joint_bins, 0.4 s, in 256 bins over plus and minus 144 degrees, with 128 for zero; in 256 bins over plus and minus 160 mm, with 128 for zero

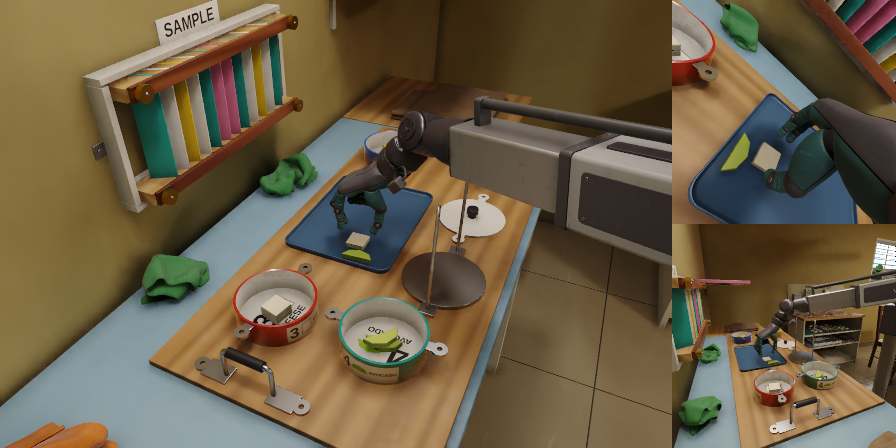R joints 55 78 173 26 -50 -46, 525 -548 62, 0 0 -100, 94 -35 0, 48, tips 15 16 122, 24 79 123, 7 80 123, -8 31 78, -18 32 70. Torso joints 694. Base. Camera 496 259 640, 7 -81 -58, -100 -7 -2

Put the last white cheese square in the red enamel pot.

128 126 132 129 130 126 133 128 128 128 128 128 128 128 128 128 128 128 128 128 128 128 128 128 128 128
